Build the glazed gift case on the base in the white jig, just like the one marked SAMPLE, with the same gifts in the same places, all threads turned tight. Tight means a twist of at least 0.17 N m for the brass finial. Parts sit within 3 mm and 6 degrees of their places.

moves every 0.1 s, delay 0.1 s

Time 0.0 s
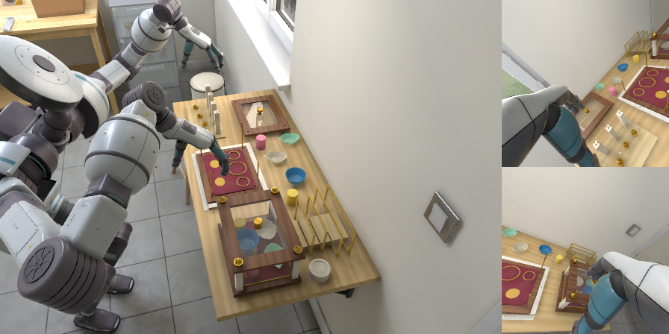C544 R461691451500600500599500488119t521486652i530630654m506630655e412660343 L448697603500600500401500511119t521514652i530370654m506370654e354724647

hold
R500498500e502503500 L500498500
R499493500e507508502 L500493500e502496499
R499487500e509509504 L499487500e504492499
R500482500e509505505 L499481500e504486499
R500477500e508499506 L500477500500500500500e503480500
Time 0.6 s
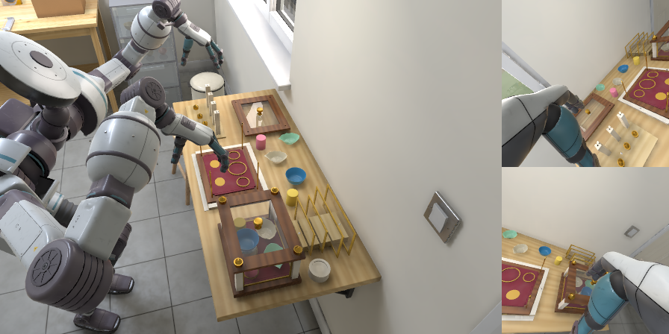C544 R460687451500600500599500488119t521486652i530630654m506630655e414662344 L447693603500600500401500511119t521514652i530370654m506370654e355722647

R500471501500500499500e507494507 L500471500e503475501
R499474500e506492506 L500474500e502476501
R500476500e504490506 L500475500e502478500
R500478500e503488505 L500478500e501480500
R500479501e503488505 L500479500e500480500
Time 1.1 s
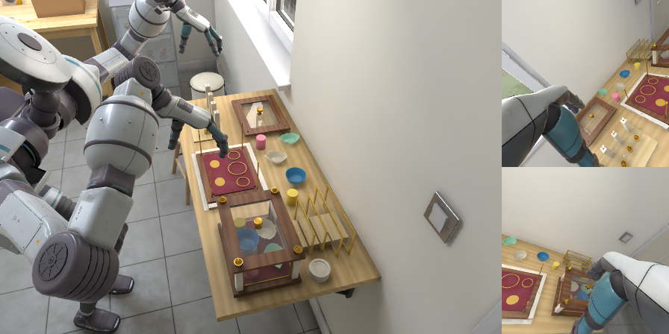C544 R460673451501600500599499488119t521486652i530630654m506630655e417659346 L447679603501600500401501511119t521514652i530370654m506370654e357710647

R500478500e503488505 L500477500500500499500e500479500
R500477500e502487505 L500477500e501479500
R500480500e501488504 L500480500e501481500
R500482500e501489504 L500483500e500483500
R500483500e501489504 L500483500e500484499
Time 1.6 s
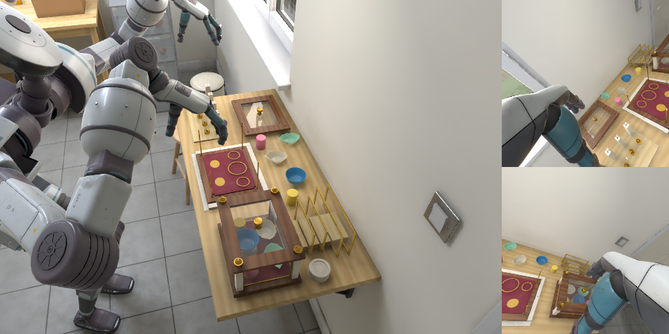C544 R460661451500600500599500488119t521486652i530630654m506630655e418653349 L447668603501600500401501511119t521514652i530370654m506370654e357699647

R500481500e501488504 L500480500e501481499
R500479500e501488505 L500478500e501479500
R500481500e501491505 L500482500e500481500
R500484500e501493505 L500484500e500484499
R501488500e501495505 L501486500e500486498
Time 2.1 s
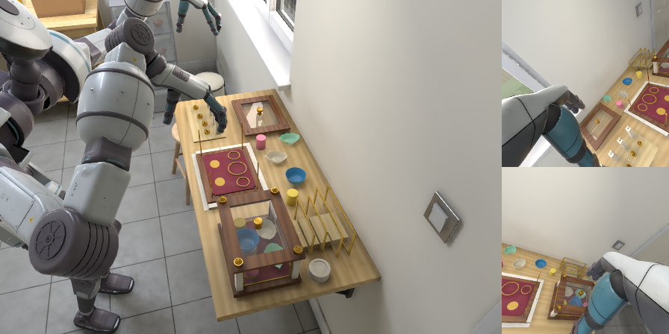C544 R460651451500600500599500488119t521486652i530630654m506630655e418647351 L447658603501600500401501511119t521514652i530370654m506370654e357689647

R501493500e501499505 L501492500500500501500e500490497
R501499500500500501500e502506505 Le500496498
R501501500e502505504
Re502504503 L500501500
R500498500
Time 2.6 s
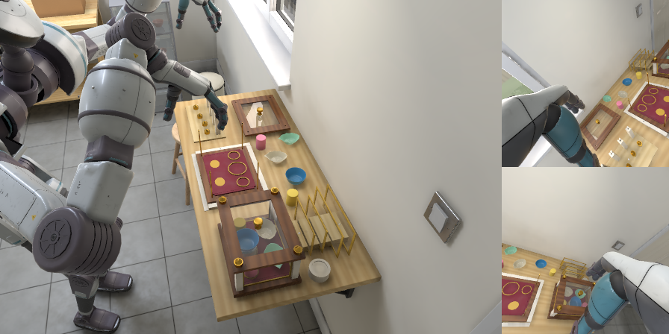C544 R461649451499600500599501488119t521486652i530630654m506630655e419648353 L448655603500600500401500511119t521514652i530370654m506370654e357685646

hold
B500500501
B500498509
B500495524
L500499500 B501492541
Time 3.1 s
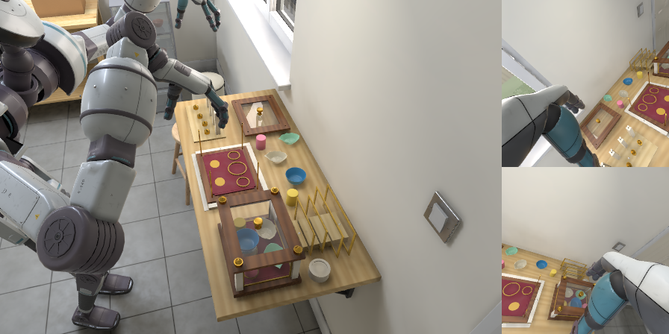C544 R461649453500600500599500490119t521486652i530630654m506630655e420648354 L445655605500600500400500509119t521514652i530370654m506370654e356685646

B502489555
B502488564
B502487567
B502487566
B501488560
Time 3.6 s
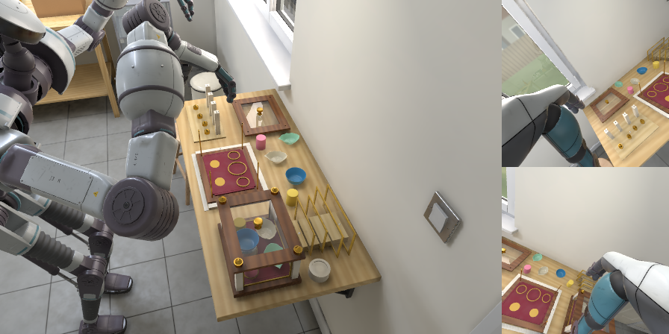C544 R465649479499600500599501512119t521486652i530630654m506630655e444648372 L416655624501600500401501487119t521514652i530370654m506370654e322685645

B501490549
B501493534
B501497517
hold
hold
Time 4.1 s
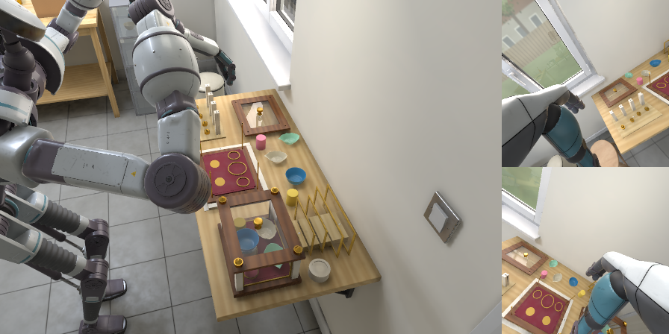C544 R464649496500600500597500525119t521486652i530630654m506630655e460648390 L396655632501600500403501474119t521514652i530370654m506370654e296685640

hold
hold
hold
hold
Ri501500500m501500500
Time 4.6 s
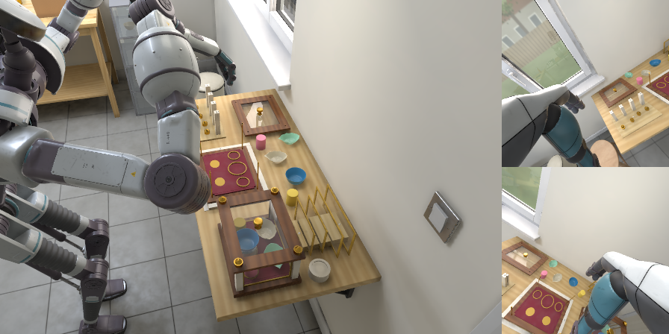C544 R464649495500600500597500525119t521486652i530630654m506630655e460648389 L397655632501600500403500474119t521514652i530370654m506370654e297685640

Ri503500500m502500500
Rm503500500
Ri503501500
hold
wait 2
R504507502500503501500i500497501m500499500e499494497
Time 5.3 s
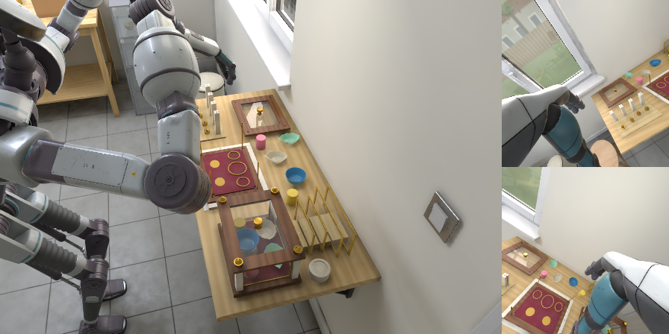C544 R464649495500600500597500525119t521486652i534630653m509630655e460648389 L397655632500600500403500474119t521514652i530370654m506370654e297685640

R508514504500505501500t500504501i500493501m500496500e497487494
R512518505499507502500t500507501i500490501m500492500e498487494
R513520505500509502500t500510501i500490500m500490500e498487497
R515525506500510502500t500510501i500490500m500489500e498486497
R517526507500511502500t500510500i500490500m500489500e498482499
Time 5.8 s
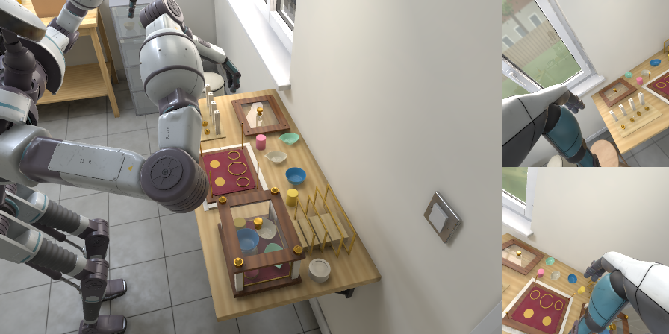C544 R468656497496600499599504514107t522493653i534619655m509623654e459643388 L397655632500600500403500474119t521514652i530370654m506370654e297685640

R517528507500513503500t500511500i500490500m500489500e498478502
R517528507500514504500t500511500i500489500m500489500e499479504
R518527507501514503500t500510500i500489500m500489500e499480508
R518528507501515503500t500511500i500489500m500489500e501488510
R517527506501515503500t500510500i500489500m500489500e501488511
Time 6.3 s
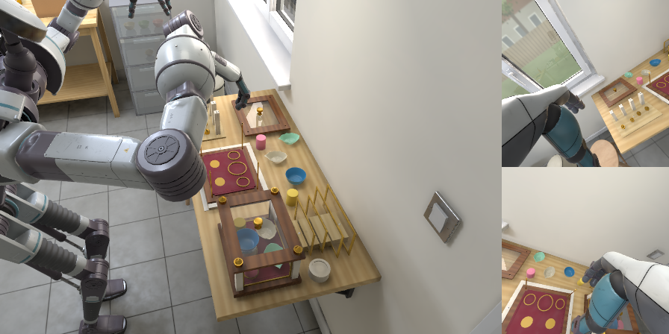C544 R477672501490599501599510490074t522509653i534603655m509605654e459633390 L397655632500600500403500474119t521514652i530370654m506370654e297685640

R517530506501515504500t500509500i500489500m500489500e503496514
R518528507501516503500t500509500i500489500m500489500e505505515
R518528507501516503500t500509500i500489500m500489500e506512516
R518528507502516503500t500510500i500489500m500489500e506515516
R517530506502516503500t500510500i500494500m500490500e505516513
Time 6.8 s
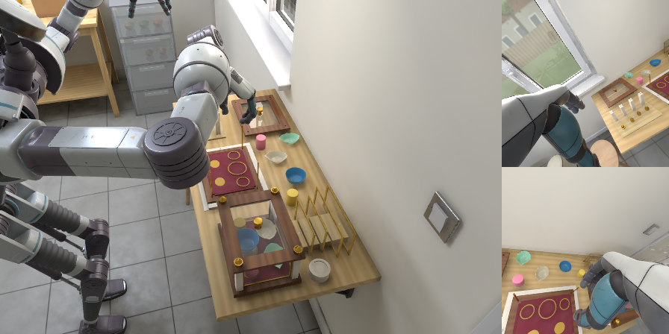C544 R486686505484599507591517462043t522524654i534586655m509588655e461633397 L397655632501600500403500474119t521514652i530370654m506370654e297685640

R517529506502517503500t500511500i500495500m500495500
R517527506502517503500t500501500m500499500
R516531505502516503500t500504499i499496499m500497499 L500502500
R517528507503516502500t500502500i500500499m500498500
R517528507503517502500t500503500i500499500m500499500e503517512
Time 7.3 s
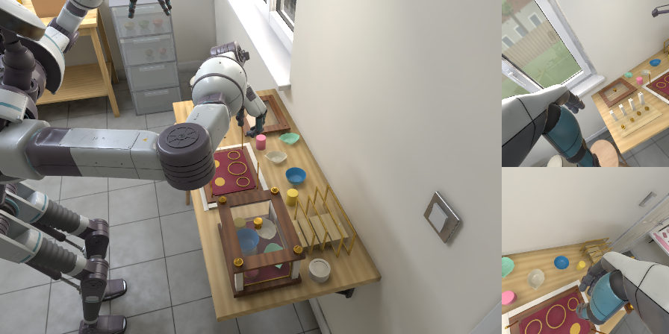C544 R496702509481597516574525437024t522534653i534577655m509579654e463643405 L397655632500600500403500474119t521514652i530370654m506370654e297685640

R516529506504517503500t500506498i500498499m500498499e503517513
R516528506504516502500t500502500i500501500m501500500
R517528505503516502500
R517529506503516502500m500501501
R516529507504515501500
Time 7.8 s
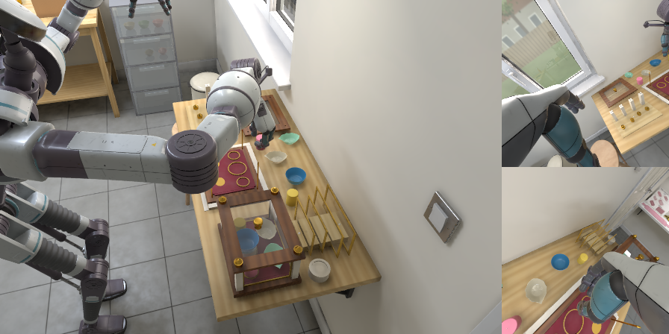C544 R505717513482594528550533420018t522539653i533577654m509577654e465653412 L397655632501600500403500474119t521514652i530370654m506370654e297685640

R516528506504515500500e500516510
R516529506503515501500e499516511
R516528507504514501500e499517512
R515529506504514500500
R515527506503513500500
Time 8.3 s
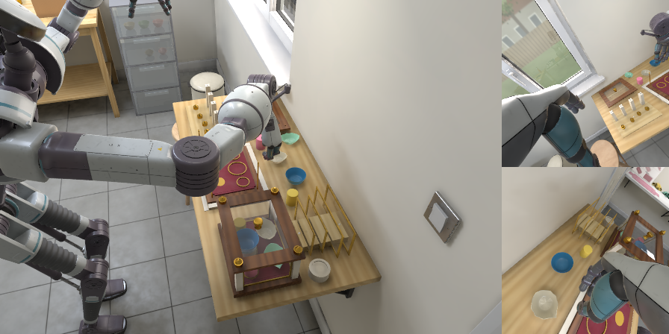C544 R514733517488592538525540412019t522538653i534578654m509578655e465663419 L397655632500600500403500474119t521514652i530370654m506370654e297685640

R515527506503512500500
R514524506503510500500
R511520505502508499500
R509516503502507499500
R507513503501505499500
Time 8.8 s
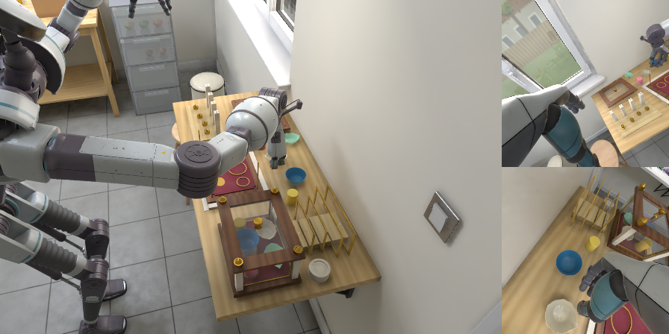C544 R522746520496590544506544410019t522538653i534578654m509578655e463672425 L397655632500600500403500474119t521514652i530370654m506370654e297685640

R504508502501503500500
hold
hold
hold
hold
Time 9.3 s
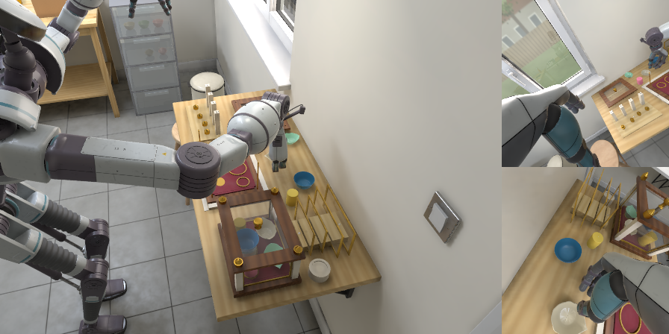C544 R524750521499589546501546411019t522538653i534578654m509578655e463674427 L397655632500600500403500474119t521514652i530370654m506370654e297685640

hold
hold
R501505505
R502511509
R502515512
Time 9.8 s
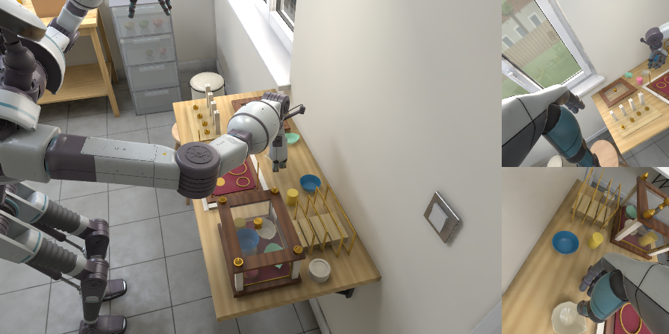C544 R524750522499589546502546411019t522538653i534578654m509578655e463675428 L397655632501600500403500474119t521514652i530370654m506370654e297685640

R501515512
R500514510
R499512508
R499507505
hold
